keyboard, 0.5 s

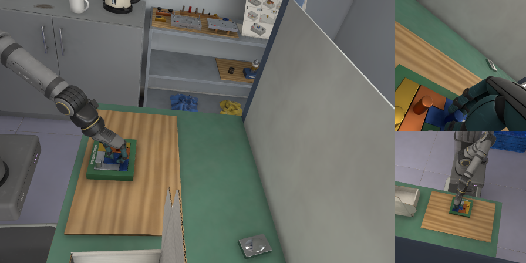R -121 687 627, 6 100 4, 96 -5 -28, 11, tips 12 26 104, 21 48 106, 5 50 106. Camera 739, 12 65 75, 98 -18 0

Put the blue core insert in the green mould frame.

> d1 r35 k2 j2 z30 thumb 0 -16 0 index 0 20 -1 middle 0 17 -1
